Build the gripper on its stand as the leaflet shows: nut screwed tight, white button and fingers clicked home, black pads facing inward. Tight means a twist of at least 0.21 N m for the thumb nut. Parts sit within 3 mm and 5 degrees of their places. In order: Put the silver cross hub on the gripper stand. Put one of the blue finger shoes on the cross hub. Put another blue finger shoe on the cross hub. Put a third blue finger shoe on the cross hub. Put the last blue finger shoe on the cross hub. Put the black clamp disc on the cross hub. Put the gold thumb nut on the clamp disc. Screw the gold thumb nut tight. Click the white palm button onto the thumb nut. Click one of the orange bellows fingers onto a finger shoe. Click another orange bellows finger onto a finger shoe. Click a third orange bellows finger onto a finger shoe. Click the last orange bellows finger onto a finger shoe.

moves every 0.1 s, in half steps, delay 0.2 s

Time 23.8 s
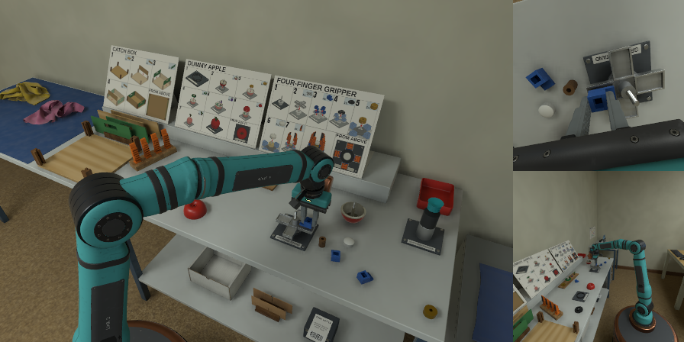C538 R532707446500600500412500548025

R499506498
R499504498
R499502498
R499502498
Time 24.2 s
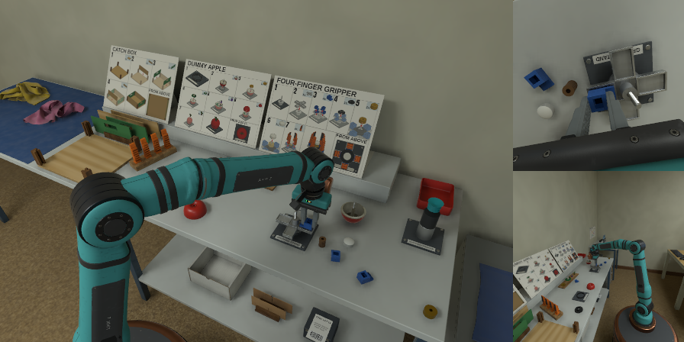C538 R532708446500600500412500547025

R497502499
R497502499
hold
R499500498
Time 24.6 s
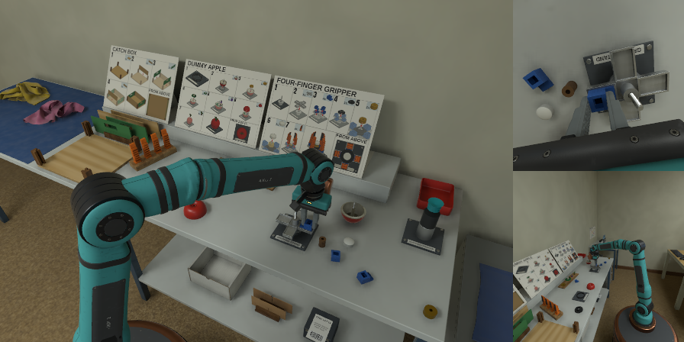C538 R532709446500600500412500547025

hold
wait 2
R497498499500500500510
hold
hold
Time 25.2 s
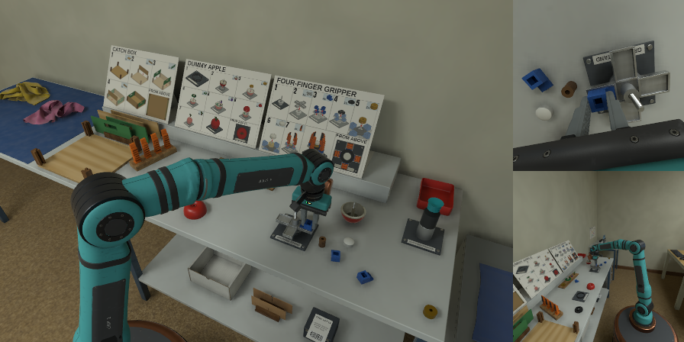C538 R532710446500600500412500547025

hold
R498482496
R498458496
R509432486500496500500
R523414467500488500500
